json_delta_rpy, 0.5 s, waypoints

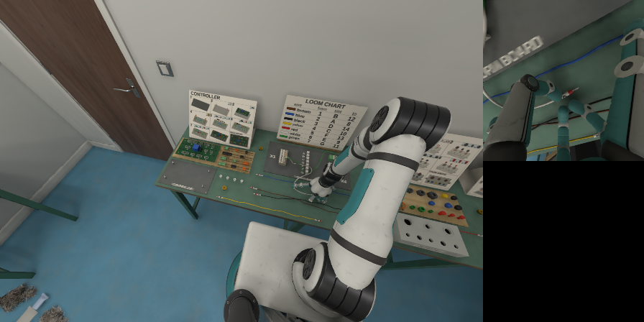R 471 -83 861, -1 1 -100, -98 -17 0, 18, tips 0 -17 133, 113 -36 129, 10 13 133, -10 13 133, -113 -36 129. Base. Camera 11 204 1760, 53 14 -83, 25 -97 0

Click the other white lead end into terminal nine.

{"arm": {"position": {"x": 0.2, "y": -0.4, "z": -12.6}, "rotation": {"roll": -0.1, "pitch": -0.1, "yaw": 0.0}, "thumb": {"thumb_x": 0.0, "thumb_y": 0.1, "thumb_z": 0.1}, "index": {"index_x": -0.7, "index_y": 0.1, "index_z": 0.7}, "middle": {"middle_x": 0.2, "middle_y": 0.2, "middle_z": 0.2}, "ring": {"ring_x": -0.2, "ring_y": 0.2, "ring_z": 0.2}, "little": {"little_x": 0.7, "little_y": -0.2, "little_z": -0.2}}, "base": {"forward": -0.1, "left": -0.2, "turn_left": 0.0}}
